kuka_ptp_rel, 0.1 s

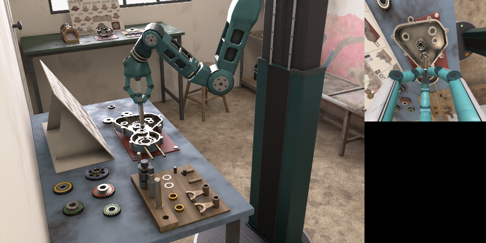R joints 28 10 124 -17 -97 -162, 392 -202 958, -1 0 -100, -59 81 0, 10, tips 0 -13 151, 12 7 151, -11 7 151. Torso joints 727. Base. Camera 886 922 1451, -46 -78 -43, -85 52 -3

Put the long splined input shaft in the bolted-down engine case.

PTP_REL {A1 -0.13, A2 -0.10, A3 -0.65, A4 -0.06, A5 0.69, A6 0.30}
GRIP(10.8)
